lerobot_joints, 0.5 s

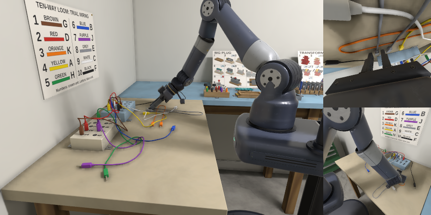R joints 31 55 92 91 37 48, 591 -158 19, 69 29 -66, -37 93 2, 24. Torso joints 534. Base. Camera 193 771 349, 33 -89 -32, -94 -35 -1
{"j1.pos": 30.6, "j2.pos": 54.5, "j3.pos": 92.5, "j4.pos": 91.3, "j5.pos": 37.2, "j6.pos": 48.2, "grip.pos": 22, "t1.pos": 534.5, "forward.pos": 0.0, "left.pos": 0.0, "turn_left.pos": 0.0}

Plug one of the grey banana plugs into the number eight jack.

{"j1.pos": 30.6, "j2.pos": 54.5, "j3.pos": 92.5, "j4.pos": 91.2, "j5.pos": 37.2, "j6.pos": 48.3, "grip.pos": 0, "t1.pos": 534.5, "forward.pos": -0.1, "left.pos": 0.0, "turn_left.pos": 0.0}
